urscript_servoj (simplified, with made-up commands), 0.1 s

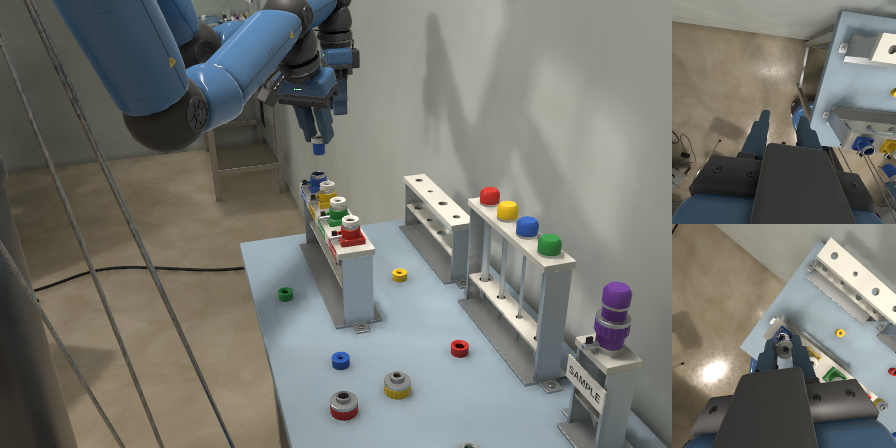R joints -51 17 91 -1 -89 3, 417 197 239, 23 25 -94, 75 -66 0, 24. L joints 25 19 88 0 -108 -29, 505 412 225, 0 -1 -100, -7 -100 1, 40. Torso joints 834. Base. Camera 191 -887 584, 20 88 -43, 97 -24 -4
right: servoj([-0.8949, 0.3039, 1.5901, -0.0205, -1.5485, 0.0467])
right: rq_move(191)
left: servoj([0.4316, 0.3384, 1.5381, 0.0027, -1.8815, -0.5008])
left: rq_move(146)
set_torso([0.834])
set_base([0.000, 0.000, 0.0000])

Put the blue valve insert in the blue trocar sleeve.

right: servoj([-0.9029, 0.3000, 1.5323, -0.0096, -1.4779, 0.0131])
right: rq_move(254)
set_base([0.000, 0.000, 0.0002])
